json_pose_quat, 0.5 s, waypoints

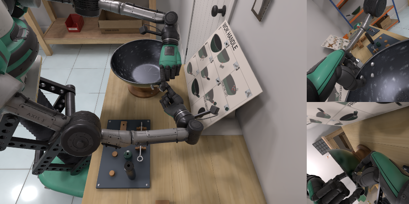R 528 -148 133, -25 87 43, 21 48 -85, 0, tips 15 36 124, 16 56 125, 7 43 72, -10 40 64, -21 39 58. L 518 -148 154, -10 -26 -96, 34 90 -28, 31, tips 17 -16 124, 15 -79 125, 6 -45 63, -10 -43 56, -22 -42 51. Base. Camera 341 -603 646, 17 60 -78, 96 -29 -1
{"right": {"position": [0.528, -0.148, 0.133], "rotation": [0.844, -0.511, -0.163, -0.025], "gripper": 0.000, "thumb": [0.015, 0.036, 0.124], "index": [0.016, 0.056, 0.125], "middle": [0.007, 0.043, 0.072], "ring": [-0.010, 0.040, 0.064], "little": [-0.021, 0.039, 0.058]}, "left": {"position": [0.518, -0.148, 0.154], "rotation": [0.028, -0.179, -0.974, 0.138], "gripper": 0.031, "thumb": [0.017, -0.016, 0.124], "index": [0.015, -0.079, 0.125], "middle": [0.006, -0.045, 0.063], "ring": [-0.010, -0.043, 0.056], "little": [-0.022, -0.042, 0.051]}, "base": [0.000, 0.000, 0.000]}

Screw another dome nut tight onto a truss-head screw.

{"right": {"thumb": [0.018, 0.064, 0.112], "index": [0.021, 0.031, 0.112], "middle": [0.007, 0.044, 0.066], "ring": [-0.010, 0.040, 0.059], "little": [-0.020, 0.039, 0.054]}, "left": {"position": [0.518, -0.148, 0.153], "rotation": [0.027, -0.181, -0.973, 0.140], "gripper": 0.016, "thumb": [0.017, -0.035, 0.121], "index": [0.017, -0.065, 0.124], "middle": [0.006, -0.044, 0.064], "ring": [-0.010, -0.044, 0.056], "little": [-0.021, -0.042, 0.051]}}
